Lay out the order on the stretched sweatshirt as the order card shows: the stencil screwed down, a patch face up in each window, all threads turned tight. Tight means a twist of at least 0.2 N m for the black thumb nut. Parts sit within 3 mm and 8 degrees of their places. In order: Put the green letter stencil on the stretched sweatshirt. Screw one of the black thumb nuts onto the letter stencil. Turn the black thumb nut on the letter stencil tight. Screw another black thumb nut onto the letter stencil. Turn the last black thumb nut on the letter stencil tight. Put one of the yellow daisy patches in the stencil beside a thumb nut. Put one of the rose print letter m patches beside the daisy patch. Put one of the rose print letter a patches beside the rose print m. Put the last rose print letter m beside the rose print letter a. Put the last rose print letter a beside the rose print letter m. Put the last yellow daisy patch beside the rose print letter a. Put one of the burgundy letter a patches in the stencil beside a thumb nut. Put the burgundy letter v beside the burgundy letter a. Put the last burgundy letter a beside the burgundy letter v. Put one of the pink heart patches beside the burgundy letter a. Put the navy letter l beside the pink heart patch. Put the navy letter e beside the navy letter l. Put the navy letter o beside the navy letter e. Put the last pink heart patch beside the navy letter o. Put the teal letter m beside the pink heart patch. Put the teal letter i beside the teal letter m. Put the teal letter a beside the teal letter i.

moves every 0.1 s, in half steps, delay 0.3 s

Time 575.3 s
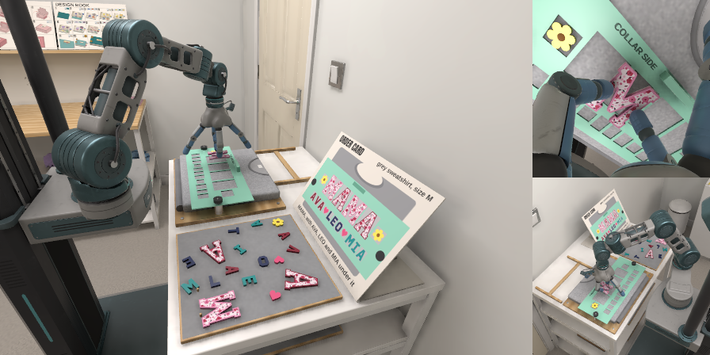C530 R460602478500600499530499405034t500475657i612500648m500528657r388500647e428513418

R500520506
R501512501500500500500
hold
hold
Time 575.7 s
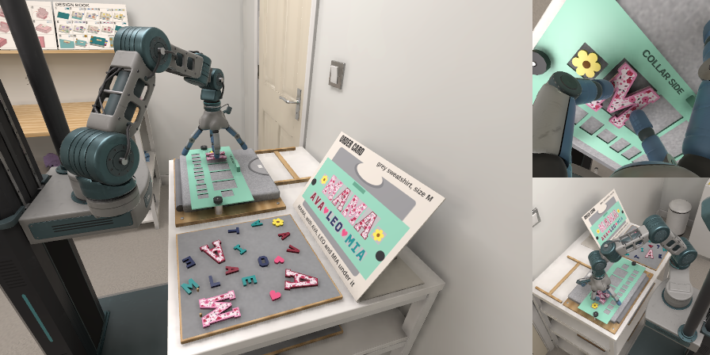C530 R455609488500600500529500404034t500475657i612500648m500528657r388500647e430517426

hold
R499502499
R497504500
R499504501500498500500
R500504500
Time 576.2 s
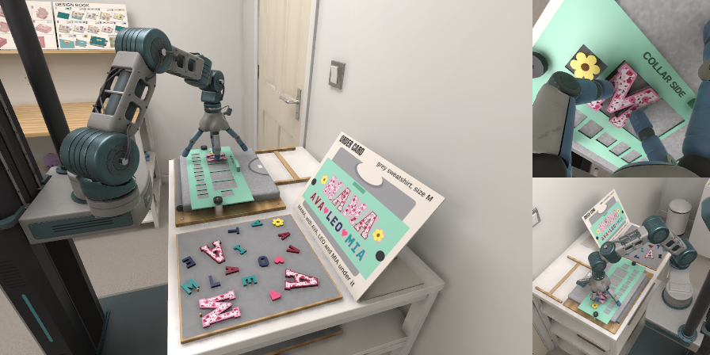C530 R455610488500600500529500404034t500475657i612500648m500528657r388500647e430517426

R500506500
R500508500
hold
hold
